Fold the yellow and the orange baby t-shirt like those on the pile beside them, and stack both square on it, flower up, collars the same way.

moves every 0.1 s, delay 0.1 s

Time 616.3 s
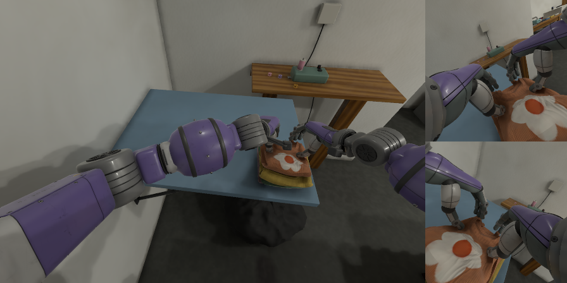C547 R572617351471594520488476596045t515516624i521577625m504577625r488577621e617564250 L553616353533594512465524409045t515483624i521423625m504423625r487423622e459578296 E508548

R501501504e500497504 L501501504
R501501504 L500501504t499499500
R500501503 L500500503
L500500502
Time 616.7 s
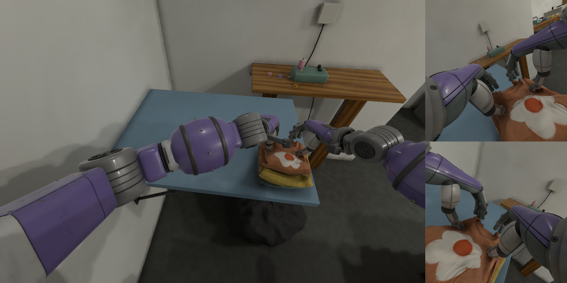C547 R573617352471594520488476596045t515517625i521577625m504577625r488577621e616564251 L554616354533594512465524409045t515483624i521423625m504423625r487423622e460578296 E508548

hold
hold
hold
hold
Rt499501499
hold
hold
Rt499501500
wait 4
Lt500500501
Lt501500500
Lt501500500
R500499501t500501500 L500499501t500500499
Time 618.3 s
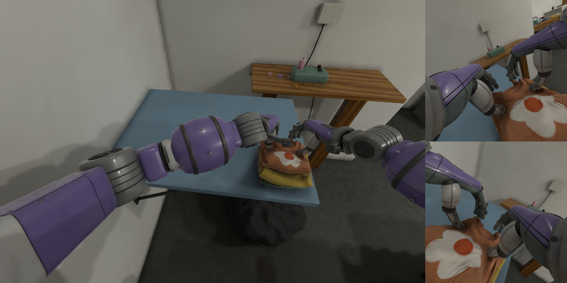C547 R573617352471594520488476596045t515517624i521577625m504577625r488577621e616564251 L554616355533594512465524409045t516483625i521423625m504423625r487423622e460578296 E508548

R500496501 L500496501
R500492502 L500492501e499494504
R501489502 L500489501
R500488501 L500488501
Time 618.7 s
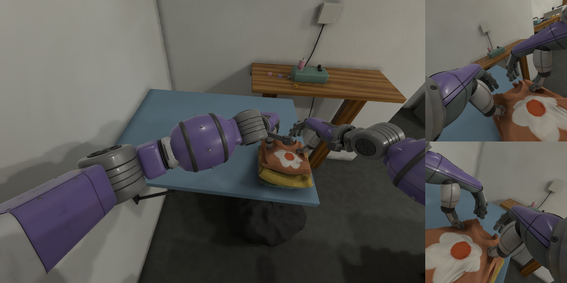C547 R573615353471594520488476596044t515518624i521577625m504577625r488577621e617563251 L554613355533594512465524409045t515483624i521423625m504423625r487423622e459576297 E508548

R500487500t500499500 L500487500
R500485499501500500500 L500485499501500500500
R500483497 L500484497
R499483494502500500500 L500483494502500499500
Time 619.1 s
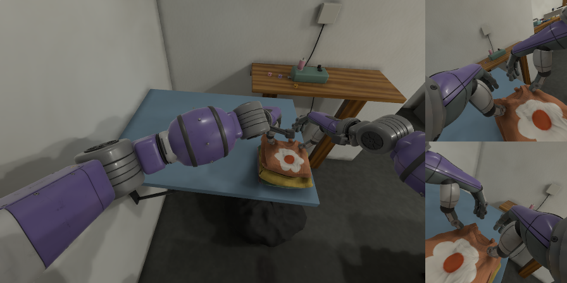C547 R573609352471594521488475596045t515517624i521577625m504577625r488577621e618561250 L554607355533594513465525410045t515483624i521423625m504423625r487423622e459574298 E508548

R499484491502500500500 L499484492
R499486489502500500500 L498486490502500499500
R499487489 L499488489
R499490488502500500500 L498490488501500500500
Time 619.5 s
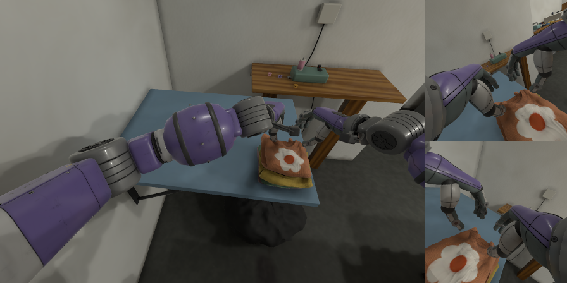C547 R572602348471593523488472595045t515517624i521577625m504577625r488577621e621558246 L553601351534593516466528410045t515483624i521423625m504423625r487423622e457574298 E508548

R498492488 L498492487502500500500e494499501
R498494487502500501500 L498494487
R498495487 L499495487501500499500
R498497488 L499496488501500499500
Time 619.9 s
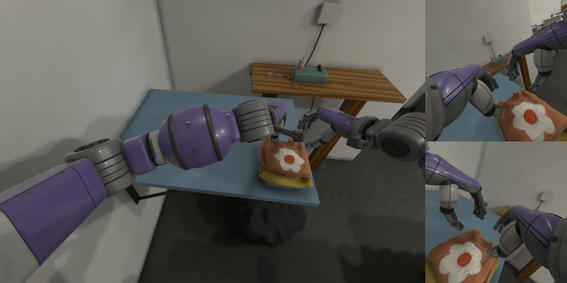C547 R572599343471592526489470595045t515517624i521577625m504577625r488577621e623557241 L553598346535592518466530411045t515483624i521423625m504423625r487423622e454574298 E508548

R499497490501500500500 L498497489
R499498492 L499498492
hold
L500500499
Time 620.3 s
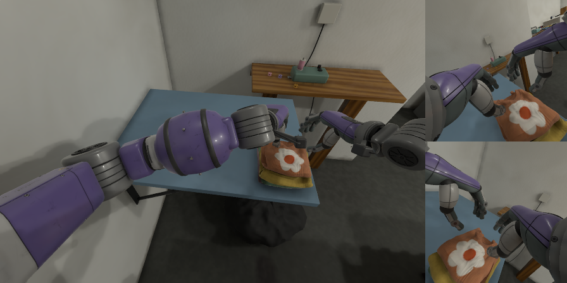C547 R571598340471592527489469594045t515517624i521577625m504577625r488577621e624556239 L552597342535592518466531411045t515483624i521423625m504423625r487423622e454575297 E508548

hold
hold
R499501498499500500500 L500501499499500500500
R499502496497500500500 L500502497498500501500
R499503495496500500500 L499503496497500501500
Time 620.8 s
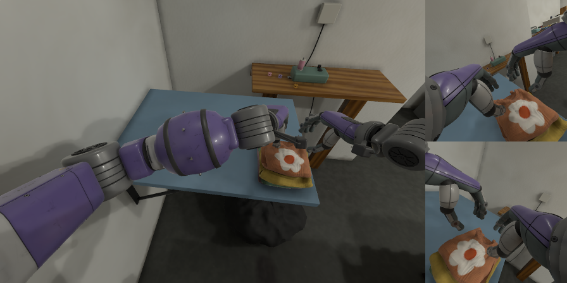C547 R571599339471592525489471595045t515517624i521577625m504577625r488577621e624555239 L552598342534592517466529411045t515483624i521423625m504423625r487423622e454575297 E508548

R499503496496499500500 L499504495496500501500
R499504495495499500500 L499505495495500501500
R499505495495500500500 L499506494495500501500
R499506495494500500500 L499507495494500502500
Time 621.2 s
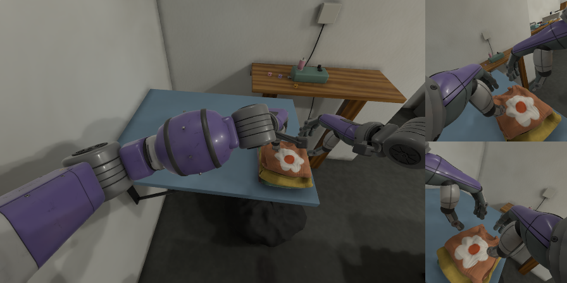C547 R571601337471594519488477597045t515517624i521577625m504577625r488577621e624555239 L552600339533594511465523409045t515483624i521423625m504423625r487423622e454576297 E508548

R499508495494500500500 L499508495494501502500
R499509496494500500500 L500509496494501502500
R499511496494500499500 L500512496494500502500
R500512497494500499500 L500513496494500502500
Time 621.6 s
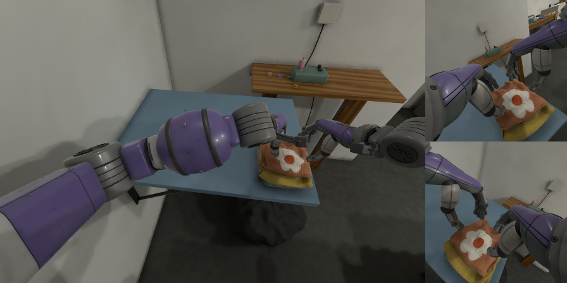C547 R570604335471595510488486598045t515517624i521577625m504577625r488577621e624555241 L551604337530595503464514408045t515483624i521423625m504423625r487423622e455576297 E508548

R500514497494500499500 L500514497495500502500
R499515498495500500500 L500515498496500501500
R499515499497500500500 L500515499497500501500e501501499
R500515500498500500500 L500514500498500501500
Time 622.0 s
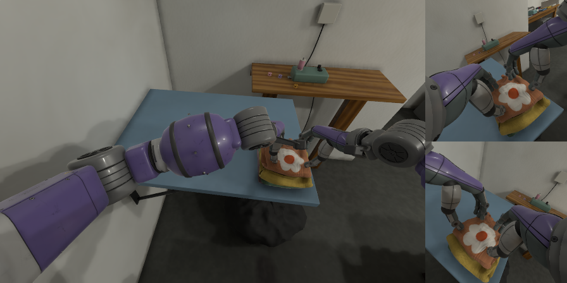C547 R570610334471596504488493599045t515517624i521577625m504577625r488577621e623557242 L551610336528596497464507407045t515483624i521423625m504423625r487423622e455577296 E508548

R500513500 L500512501
R500513500 L500513500499500500500
R500512500 L500512500
R500510500499500500500 L500511500
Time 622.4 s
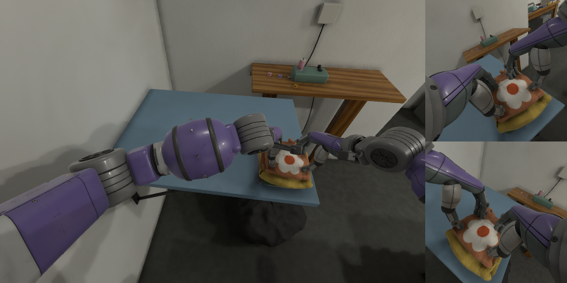C547 R570616334471596503488494599045t515517624i521577625m504577625r488577621e622560243 L551615336528596495464506407045t515483624i521423625m504423625r487423622e456579295 E508548

R501509500 L500510500
R501508500 L500508500
R500508500e499500502 L500507500499500501500
hold
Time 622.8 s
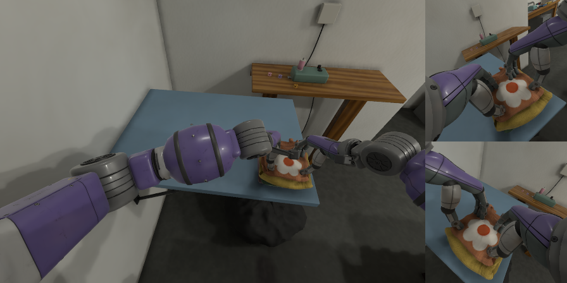C547 R570619334471596502488495599045t515517624i521577625m504577625r488577621e621560243 L551618336528596495464506407045t515483624i521423625m504423625r487423622e456580294 E508548

Rr499500501 Lt499500501
R500502500
hold
Lm500501500
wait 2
R500499500 L500498501
R500496500m501501501 L500495500t500501500
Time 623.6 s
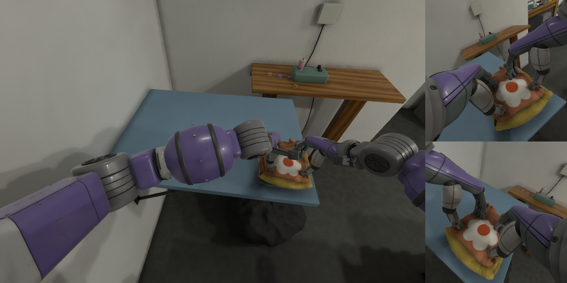C547 R570619334471596502488494599045t515517624i521577625m504576625r487577622e621560244 L551619336527596495464505407044t515483625i521423625m504424625r487423622e456580295 E508548

R500493500 L500492500501500499500
R500490500 L500491500
R500488500501500500500 L500489500
R500487500 L500487500m500499500
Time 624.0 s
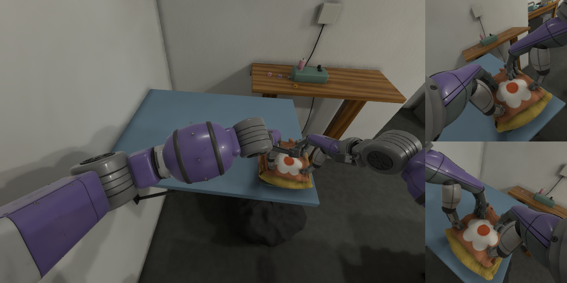C547 R570616334471596502488494599045t515517624i521577625m505577626r487577622e622559243 L551615336528596495464506407045t515483625i521423625m504424625r487423622e456579295 E508548

R501486500m499499499 L500485501501500500500
R500485500501500500500 L500485500
R500485500502500500500 L500485499502500499500e498494505
R500486499503500500500 L500486499503500499500
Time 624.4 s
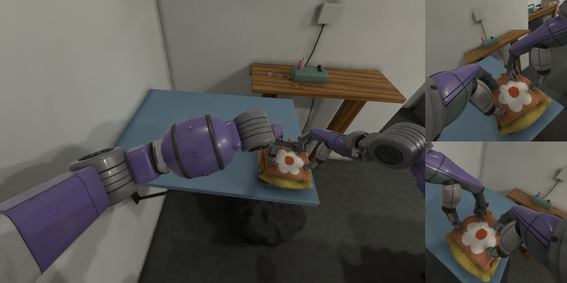C547 R570610334472596504488493599045t515517624i521577625m504576625r487577622e623557242 L551609336528596496464507407045t515483625i521423625m504423625r487423622e455577297 E508548

R500486498504500501500 L500486498504500499500
R500487497505500501500 L500487497504500498500
R499489497504500500500 L500488497504500498500
R499489497504500500500 L499490497503500499500
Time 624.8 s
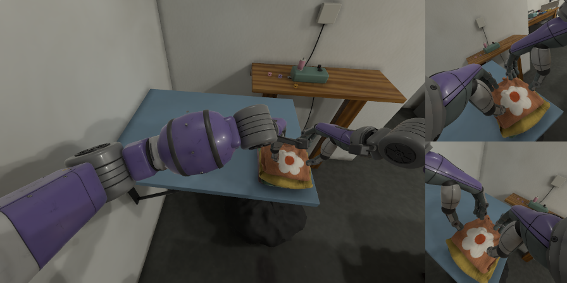C547 R570605333471595509488487598045t515517624i521577625m504576625r487577622e625555239 L551603335530595502464513407045t515483625i521423625m504423625r487423622e454576297 E508548

R500491498503500501500 L499492498503500499500
R500493498502500501500 L500494498502500499500
L500496499
hold
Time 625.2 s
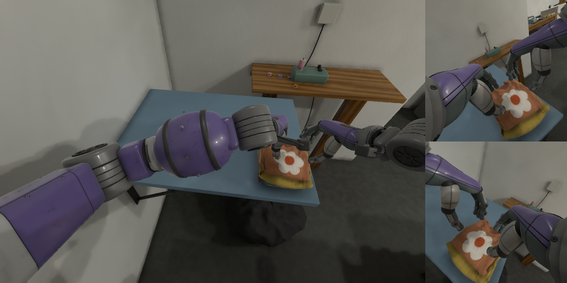C547 R570601332470595513488483598045t515517624i521577625m504576625r487577622e625553238 L551600334532595505465517408045t515483625i521423625m504423625r487423622e454576297 E508548

L500500500
hold
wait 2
R504496497501500500500t500494500i500506500m500506500r500506500 L497497499501500500500t500505500i500495500m500495500r500495500
R508492495t500489500i500511500m500512500r500512500 L493493497501499500500t500511500i500489500m500489500r500489500
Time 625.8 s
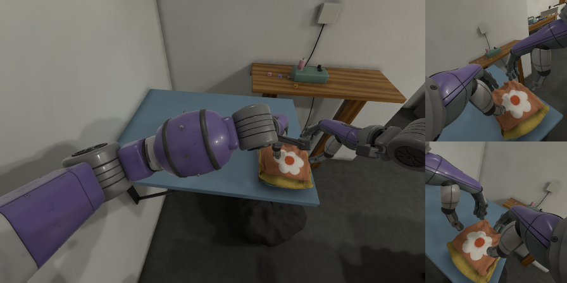C547 R570600332470595513488483598047t515516624i521578625m504577625r487578622e626553237 L551600334532595506465517408047t515484625i521422625m504422625r487422622e453576297 E508548

R511488493501501499500t500484500i500516500m500516500r500516499 L489488496501498500500t500516500i500485500m500485500r500484500
R513486492501501499500t500482500i500516500m500518500r501517499 L488487495501498500500t500518500i500483500m500483500r500483500
R514484491502501499500t500482499i500517499m500518500r501517500 L487486495502499500500t500518499i500486500m500483500r500486500
R514484491t500487498i500512499m500513500r500510500 L487486495502499500500t500513498i500490500m500486500r500487500
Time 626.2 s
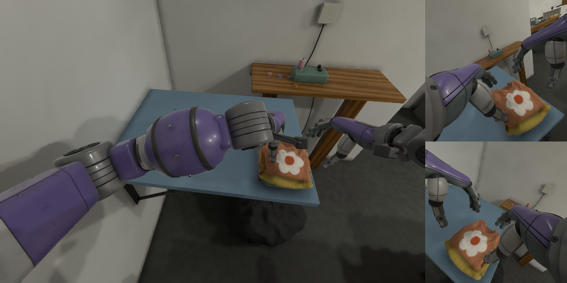C547 R576595329472595516489481598089t515495624i521598625m504599625r488600622e628548232 L546594332532594508467519408088t515505625i521402626m504402626r487402622e449575297 E508548

R513487492501501500500i500507499r500507500 L488488495i500493499e491494503
R510490495501500500500 L491491496501499501500i500496499r500495499e493494503
R506494497t500499500 L495495498
Rr500501500
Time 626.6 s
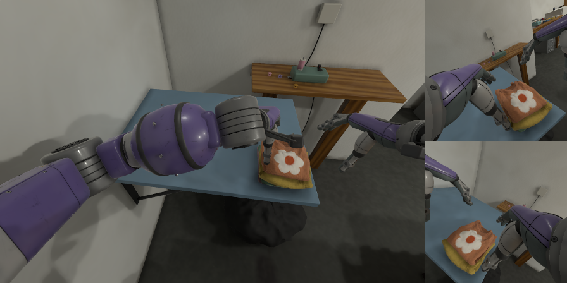C547 R580590326472594517490479597096t515488623i521606624m504606625r488606622e629544227 L542590331531594511468521408096t515512623i521395624m504394626r487394621e446573298 E508548

hold
hold
hold
B492500500
B478500500
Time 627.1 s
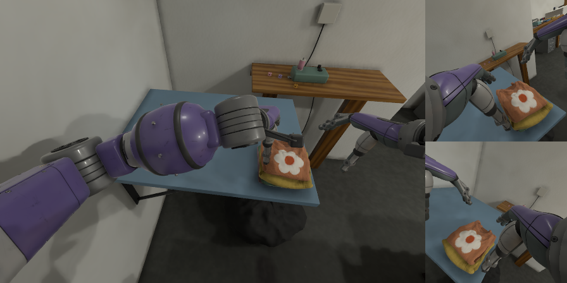C547 R580590326472594517490479597096t515488623i521606624m504606625r488607622e629544227 L542590331531595511468521408096t515512623i521395624m504394626r487393621e446573298 E508548

B462500500
B450500500
B443500500
B441500500
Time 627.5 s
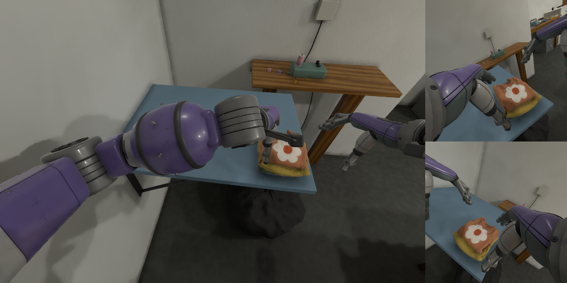C547 R580590326472594517490479597096t515488623i521606624m504606625r488607622e629544224 L542590331531595510468521408096t515512623i521395624m504394626r487393621e446573295 E508548

B444500500
B451500500
B465500500
B480500500
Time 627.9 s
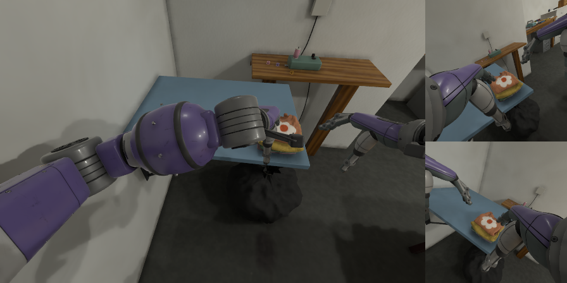C547 R580590327472594518490479597096t515488623i521605624m504606625r488607622e629544227 L542590331531594511468521408096t515512623i521395624m504394626r487393621e446573298 E508548

hold
hold
hold
hold
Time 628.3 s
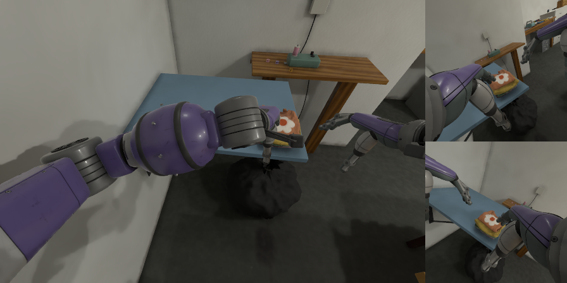C547 R580591326472594517490479597096t515488623i521605624m504606625r488607622e629544227 L542591331531595510468521408096t515512623i521395624m504394626r487393621e446573298 E508548

hold
hold
hold
hold
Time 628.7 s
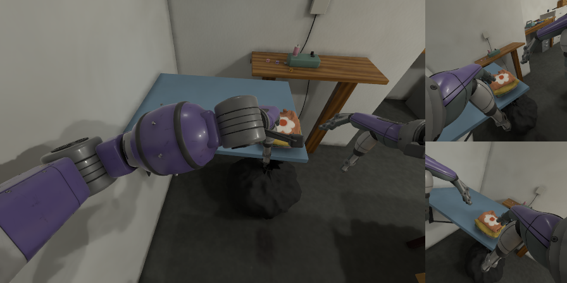C547 R580590326472594517490479597096t515488623i521605624m504606625r488607622e629544227 L542590331531595511468521408096t515512623i521395624m504394626r487393621e446573298 E508548

hold
hold
hold
hold
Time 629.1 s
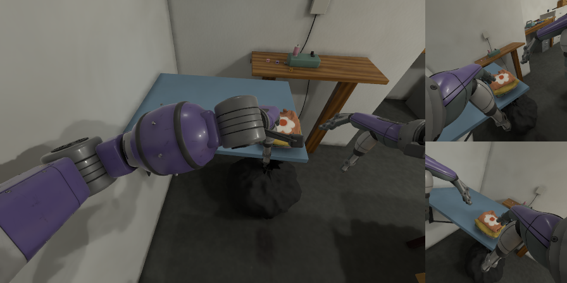C547 R580590326472594517490479597096t515488623i521605624m504606625r488607622e629544227 L542590331531595511468521408096t515512623i521395624m504394626r487393621e446573298 E508548

hold
hold
hold
hold
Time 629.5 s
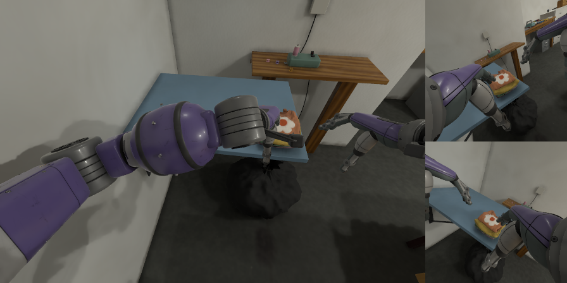C547 R580590326472594517490479597096t515488623i521605624m504606625r488607622e629544227 L542590331531595510468521408096t515512623i521395624m504394626r487393621e446573298 E508548

done
